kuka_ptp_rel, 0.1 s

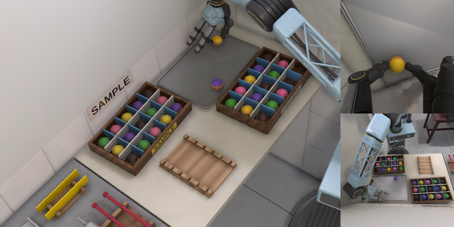R joints 9 53 -32 72 33 64 -105, 806 -349 41, 4 7 -100, 50 86 7, 40, tips 0 -34 176, 30 119 162, 0 30 178, -30 119 162. Torso joints 437. Base. Camera 39 1065 1508, 39 -51 -77, -87 -48 -13

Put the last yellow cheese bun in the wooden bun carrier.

PTP_REL {A1 0.00, A2 -0.65, A3 -0.07, A4 -0.28, A5 -0.44, A6 0.78, A7 0.32}
GRIP(24.7)
